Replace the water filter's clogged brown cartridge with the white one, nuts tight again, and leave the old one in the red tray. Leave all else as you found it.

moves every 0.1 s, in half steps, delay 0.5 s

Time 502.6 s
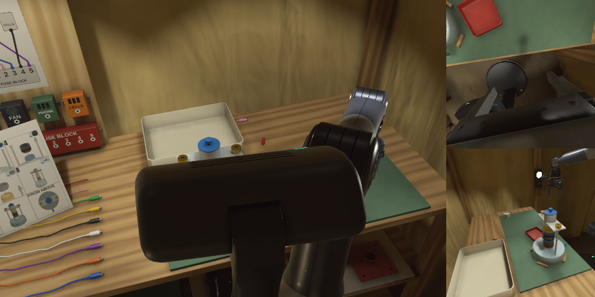C540 R569680431500600500592500538110e535595357

hold
R500496500
R500484500e500484500
R499468498e500468500
R499456498e499458498
R500448500e499458498
R500452500e499458498
R500456500e500458500
R500460500e500458500
R500458500e500458500
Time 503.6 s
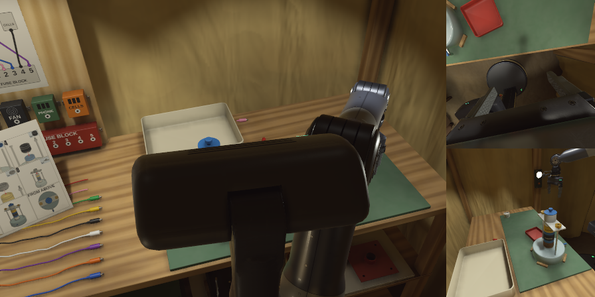C540 R569675431500600500592500538110e535591357

R500458500e500460500
R500460500e500460500
R499460498e500460500
R499462498e500460500
R500472500e501460504
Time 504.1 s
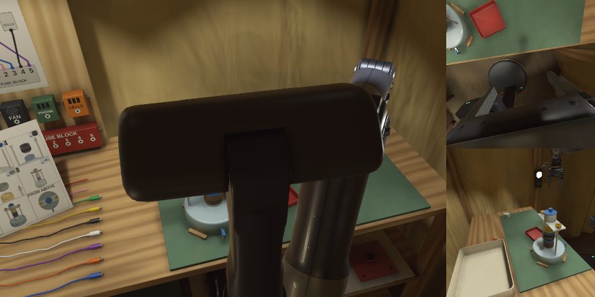C540 R569662431500600500592500538110e535580357

R500486500e501476504
hold
hold
hold
hold
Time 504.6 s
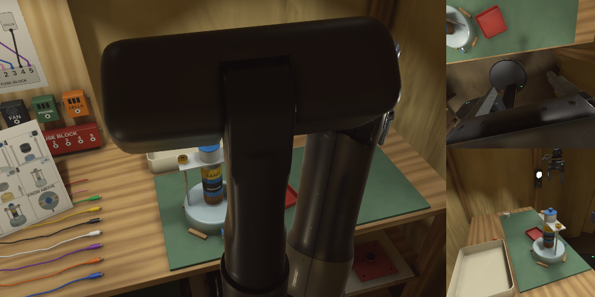C540 R569651431500600500592500538110e535569357

hold
B500495499
B501486496
B502474493
B503463490
B503454487
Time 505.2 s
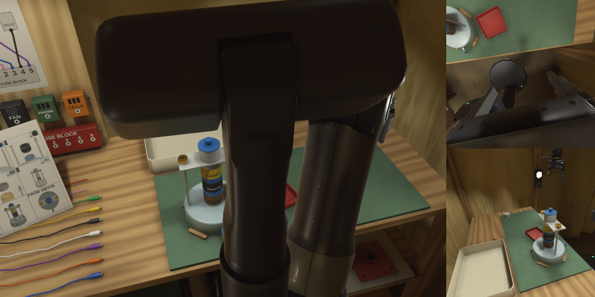C540 R569651431500600500592500538110e535566357

B503447485
R502500499 B504440483
B504437482
B504436482
B504437483
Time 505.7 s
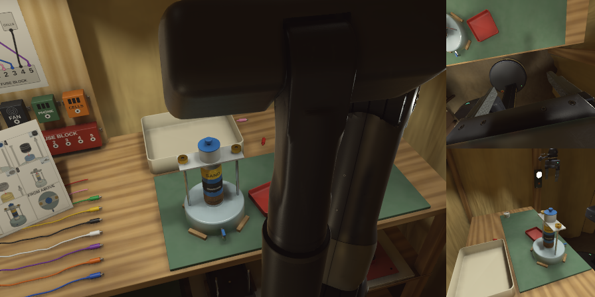C540 R580650434500600500593500536110e545566362

B504439483
B503444484
B503451486
B503460489
B502471492
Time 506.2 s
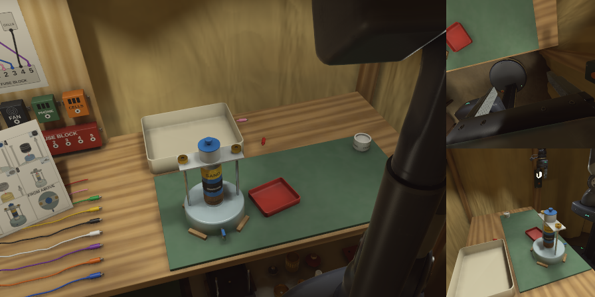C540 R621651446500600500595500530110e577566375

B501482495
hold
hold
hold
hold
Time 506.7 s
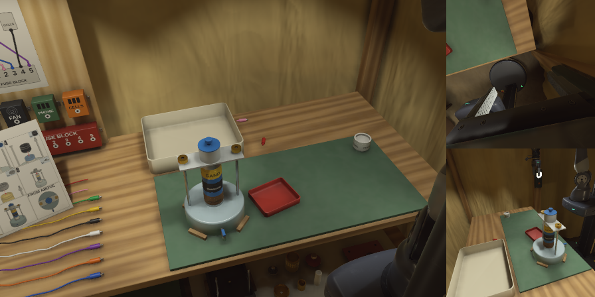C540 R652651453500600500597500525110e606566385

R496498499500500500460
R468492500500506500460
R437488502500512500460
R415490503500510500460
R402494503500508500460
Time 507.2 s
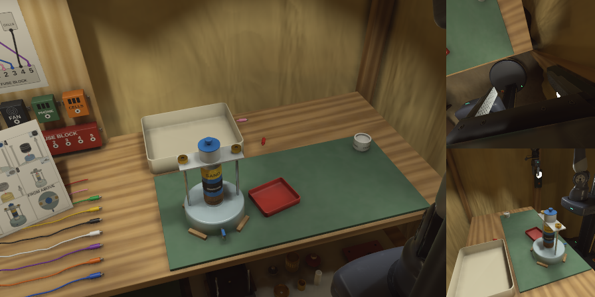C540 R654651454500600500597500524110e611566386

R396498505500508500460
R394500505501506502468
R396500503501504502500
R396502503501504502500
R396502505501504502500
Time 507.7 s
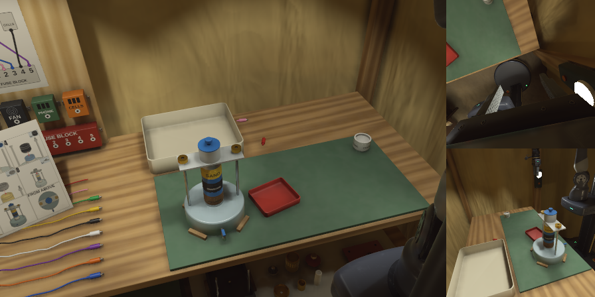C540 R642649454500600500598500518082e606564382

R396504505501504502500
R394504505501504502500
R394504505501504502500
R396502505501504502500
R397502507501504502500
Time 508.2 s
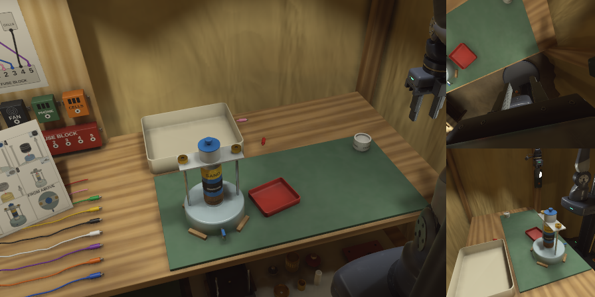C540 R614649455501600500599499513041e600563375

R397504507499504503500
R395506507499504503500
R393504508501506502500
R394504510501506502500
R396504509501506502500
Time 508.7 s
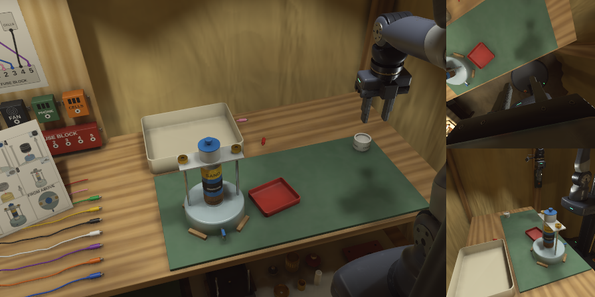C540 R585650456501600500600499509041e597563376

R396504511501506502500
R395502513501506502500
R397502513501506502500
R397504515499506503500
R398502517499506503500
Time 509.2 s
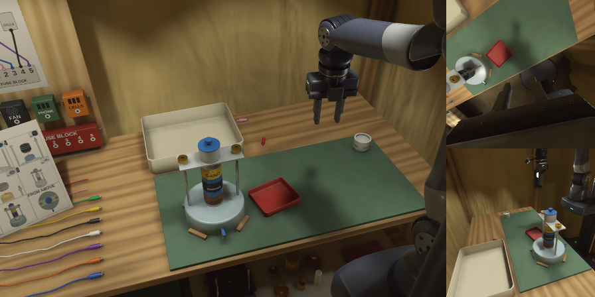C540 R553651457501600500600499503041e591565385

R399502520500508500500
R404502521500508500500
R424502519501508502500
R446500516501506502500
R475498508
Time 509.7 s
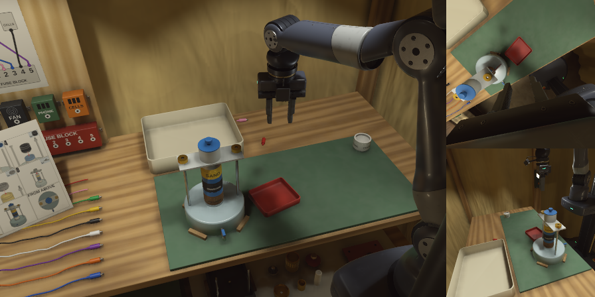C540 R524652461500600500600500497041e577570396

R494498502
hold
hold
hold
hold
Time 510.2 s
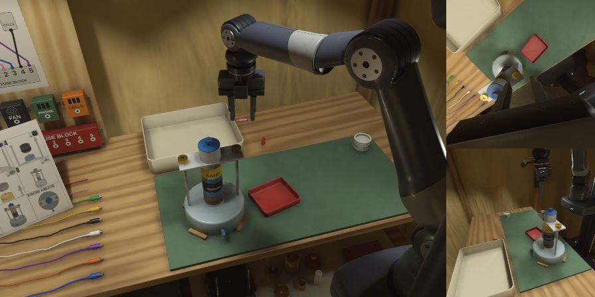C540 R503653465501600499600499491041e562579406

R504498499
R506496498
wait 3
R493510492500514500496
R482522485500528500500
R482530485501534502500
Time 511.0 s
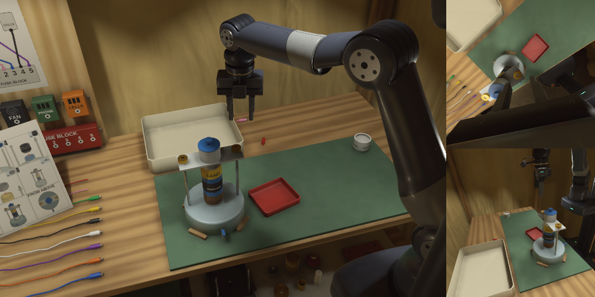C540 R503653465500600500600500491041e562580406

R490534489501534502500
R496538493500534500500
R499542496500534500500
R501542497500534500500
R504542499500534500500
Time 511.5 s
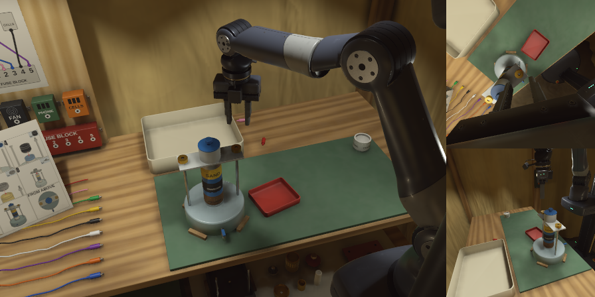C540 R500656463500600500597500477037e561580406

R504542499503534501500
R504540499503532501500
R502536499500520500500
R502528499
R502516499500502500500
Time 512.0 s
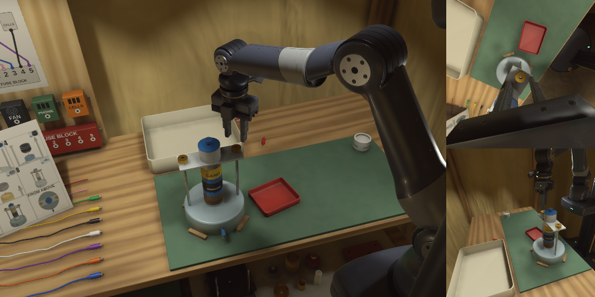C540 R499668462500600500585499447037e558582407

hold
hold
hold
R504498499501454502483
R504498499500408500500
